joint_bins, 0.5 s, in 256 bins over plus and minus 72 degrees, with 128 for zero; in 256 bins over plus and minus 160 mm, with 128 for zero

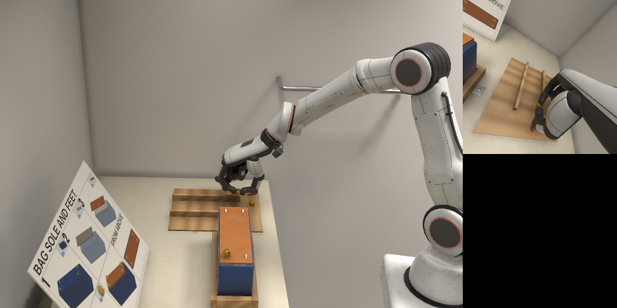R joints 38 20 109 42 29 -81, 593 -302 47, 1 -1 -100, 100 -10 1, 2, tips 24 50 154, 26 83 156, 9 64 89, -15 61 80, -31 60 73. Torso joints 435. Base. Camera 431 1058 862, 12 -89 -45, -99 -16 4

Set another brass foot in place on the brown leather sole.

117 103 134 76 129 205 0 128 128 128 128 128 128 128 128 128 128 128 128 128 128 128 128 128 128 128
